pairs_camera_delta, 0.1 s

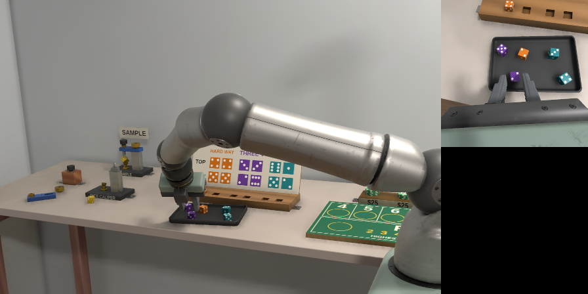R -82 155 1589, 13 63 77, 99 0 -17, 28. Base. Camera 1374, -5 -97 -24

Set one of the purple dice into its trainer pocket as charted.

position x=+0 y=+2 z=+1 rotation rx=+0.0 ry=-0.1 rz=-0.1 | base forward=+0 left=+0 turn_left=+0.0
